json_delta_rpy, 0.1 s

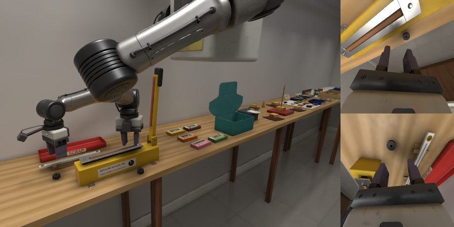R 539 -196 99, 0 0 -100, 54 -84 0, 48. L 271 -104 140, 0 0 -100, -89 45 0, 34. Base. Camera 414 623 461, -38 -88 -27, -92 39 1

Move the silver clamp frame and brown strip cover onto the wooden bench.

{"right": {"position": {"x": -6.3, "y": -11.6, "z": -1.0}, "rotation": {"roll": 0.0, "pitch": 0.0, "yaw": -2.9}}, "left": {"position": {"x": 9.9, "y": -6.4, "z": 0.0}, "rotation": {"roll": -0.1, "pitch": -0.2, "yaw": -7.3}}}
